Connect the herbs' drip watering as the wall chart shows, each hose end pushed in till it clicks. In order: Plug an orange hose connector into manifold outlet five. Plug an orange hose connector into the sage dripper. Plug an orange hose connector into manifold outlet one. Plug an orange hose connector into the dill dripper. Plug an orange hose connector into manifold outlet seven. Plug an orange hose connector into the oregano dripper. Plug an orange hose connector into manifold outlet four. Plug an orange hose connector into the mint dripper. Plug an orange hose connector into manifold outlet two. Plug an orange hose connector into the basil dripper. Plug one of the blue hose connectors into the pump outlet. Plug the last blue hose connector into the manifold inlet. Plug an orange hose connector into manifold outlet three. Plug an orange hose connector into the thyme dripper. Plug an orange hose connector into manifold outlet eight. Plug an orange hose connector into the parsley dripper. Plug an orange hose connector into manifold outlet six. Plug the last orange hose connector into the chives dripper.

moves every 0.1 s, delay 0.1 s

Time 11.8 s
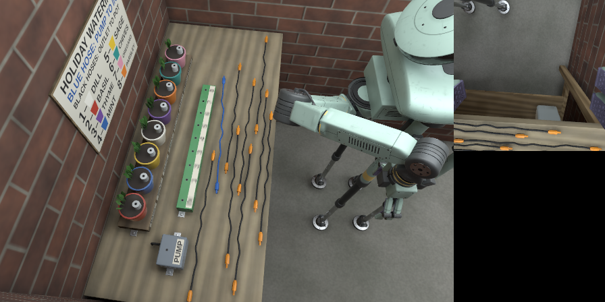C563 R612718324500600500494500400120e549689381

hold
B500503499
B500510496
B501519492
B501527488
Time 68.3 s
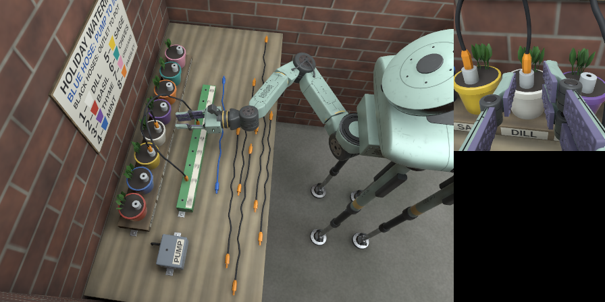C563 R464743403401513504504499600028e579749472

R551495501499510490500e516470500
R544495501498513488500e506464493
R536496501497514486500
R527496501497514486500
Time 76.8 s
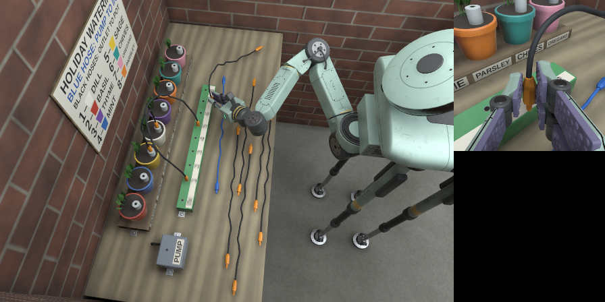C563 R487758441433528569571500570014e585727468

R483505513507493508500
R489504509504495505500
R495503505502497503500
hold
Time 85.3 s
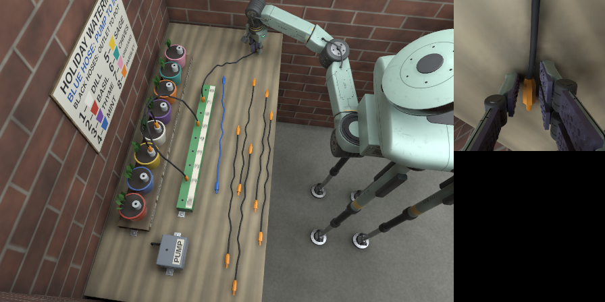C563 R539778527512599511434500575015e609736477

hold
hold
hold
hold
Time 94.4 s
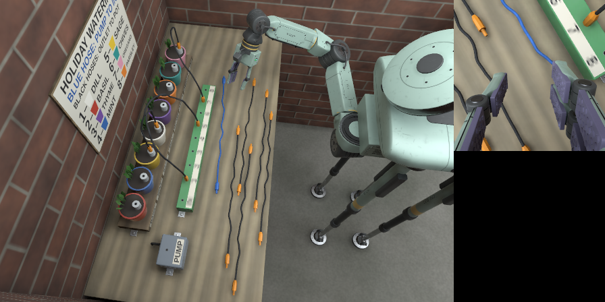C563 R513750452475591467420500561046e608737477

R501510460512486493500
R500509462512487494500
R500509462512487494500
R500510463512487494500
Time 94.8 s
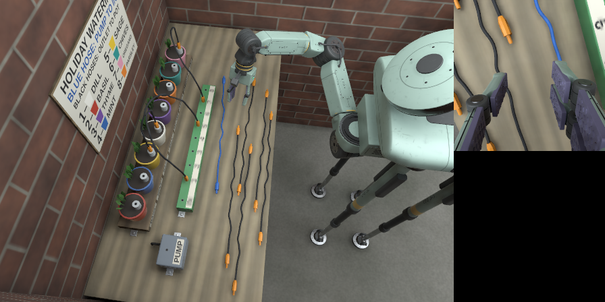C563 R513754435490598480410499544046e599729473

R501511467513487495500
R501511469513487496500
R500512474513488497500
R500513481512488498500
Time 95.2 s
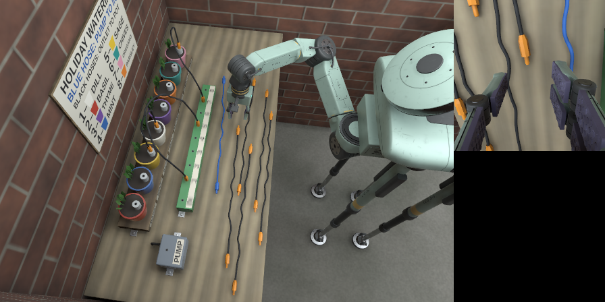C563 R514759420500600499403500525046e588722466

R500512488510490498500
R500509495507493499500
R500506499504496500500
hold
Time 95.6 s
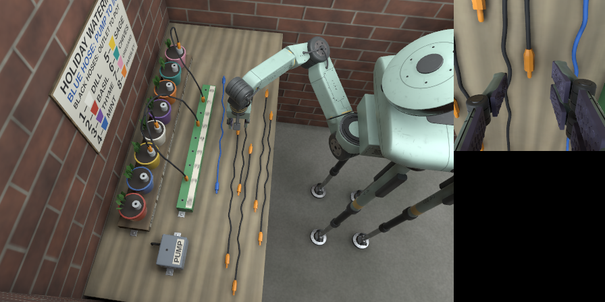C563 R514764414502599514401500511046e581719462

hold
hold
R500506498500500500482
R500514496
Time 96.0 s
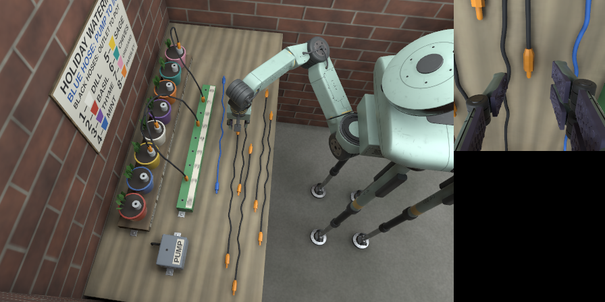C563 R514765414501599516400500510045e581719462

R499521495
R499524495
R500522496
R500517498
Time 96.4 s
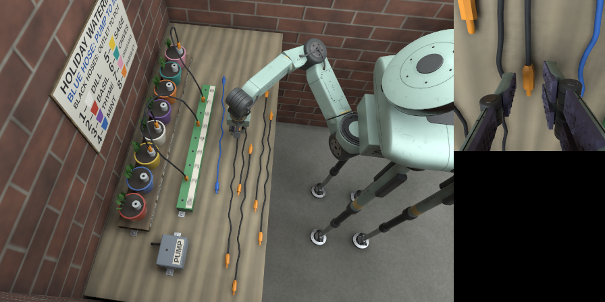C563 R513775412501599516400500510028e579723463

R500511499
R500507499
R500504500
hold
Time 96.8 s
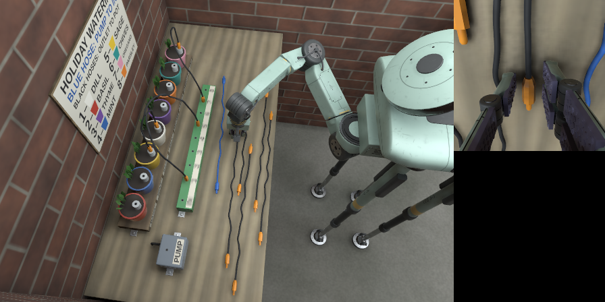C563 R513778412501599516400500510028e579724463

hold
R500500500500500500472
hold
hold
hold
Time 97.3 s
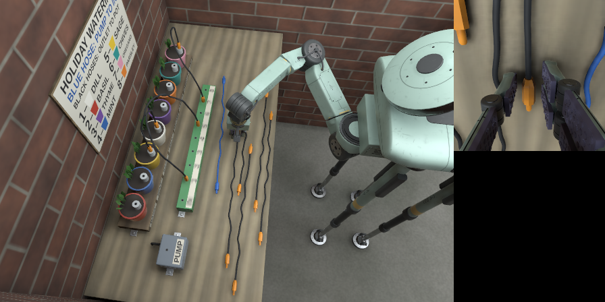C563 R513778412501599516400500510020e579724464

hold
hold
hold
hold
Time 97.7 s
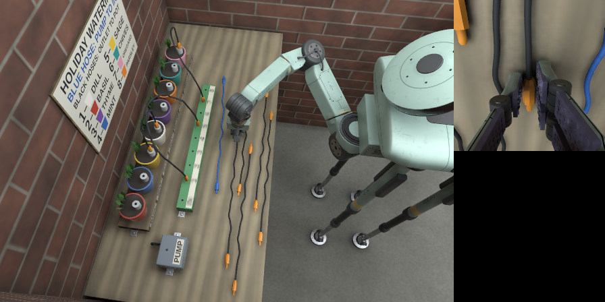C563 R513778412501599516400500510014e579724464

hold
hold
R500498500498503500500
R500494500495506500500
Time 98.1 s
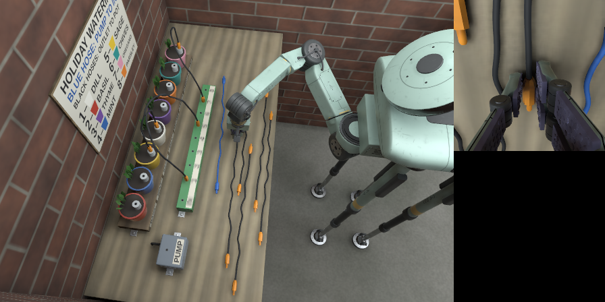C563 R513778412501599515401500510014e579724464

R500491500492509501500
R500489499490511502500
R500487499489514503500
R500486499488515503500
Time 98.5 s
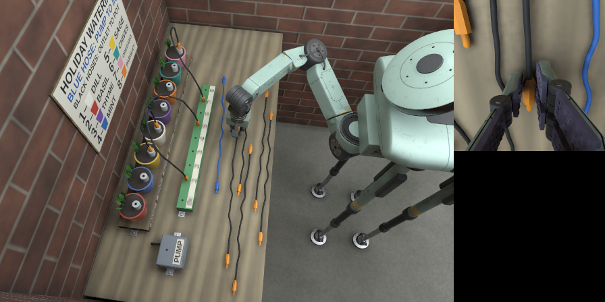C563 R513775412501600505402500522014e582725466

R500486499489514504500
R498487498489514504500
R497488498489514505500
R497489498489514506500
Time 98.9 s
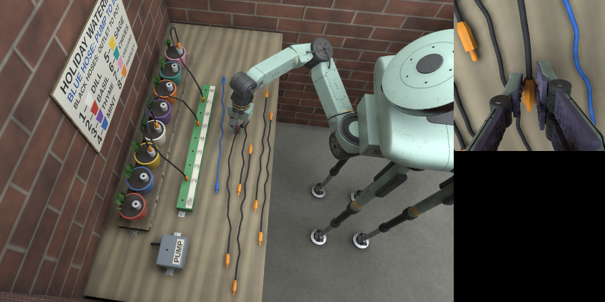C563 R513769411495599489409500542014e588727469

R496489496489515507500
R495491495490514507500
R493492494490514507500
R492493494491514508500e516502505
